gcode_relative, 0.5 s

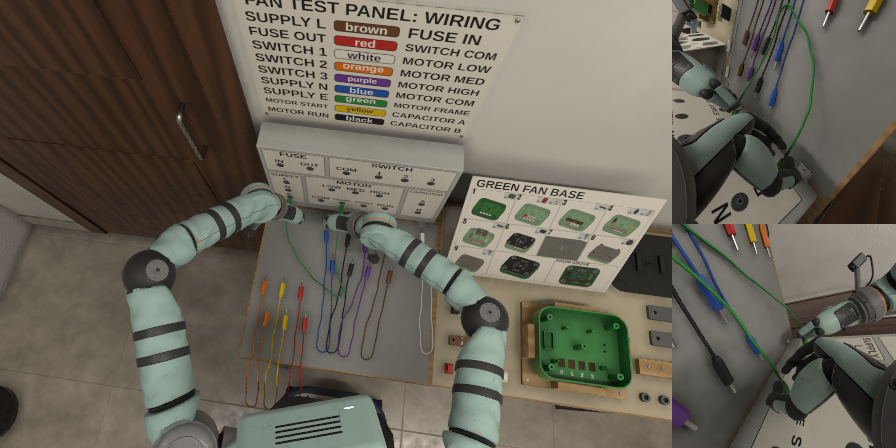R 646 41 56, 50 0 -87, 0 100 0, 6, tips 16 26 90, 15 53 92, 5 36 58. L 645 185 48, 38 32 -87, 0 94 35, 5, tips 15 -26 90, 15 -52 91, 5 -37 57. Base. Camera 223 -11 1146, 35 5 -93, 14 -99 0

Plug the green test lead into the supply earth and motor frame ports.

T1 G91 G1 X1.1 Y0.7 Z0.2 A0.0 B0.0 C0.0 S0.0
T1 M100 (thumb) -0.2 4.0 1.1
T1 M100 (index) 0.8 -6.7 0.4
T1 M100 (middle) 0.0 1.0 2.1
T2 G91 G1 X1.0 Y0.6 Z0.0 A0.0 B0.0 C0.0 S0.0
T2 M100 (thumb) 0.2 -4.9 1.0
T2 M100 (index) 0.0 5.4 0.9
T2 M100 (middle) 0.0 0.3 3.5
